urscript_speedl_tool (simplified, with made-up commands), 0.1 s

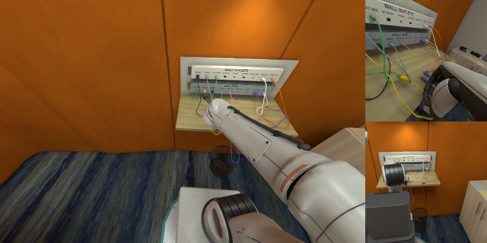R 215 520 425, -9 95 28, 94 -1 33, 0, tips 25 57 154, 27 75 157, 9 64 90, -14 61 80, -32 59 73. Base. Camera 1418, 0 74 67, 100 0 0

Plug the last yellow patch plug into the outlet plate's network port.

speedl(in_tool([-0.049, -0.018, -0.023, -0.05, 0.07, 0.19]), a=5)
rq_move(255)
set_thumb([0.000, 0.000, 0.000])
set_index([0.000, 0.000, 0.000])
set_middle([0.000, 0.000, 0.000])
set_ring([0.000, 0.000, 0.000])
set_little([0.000, 0.000, 0.000])
set_base([0.000, 0.000, 0.00])
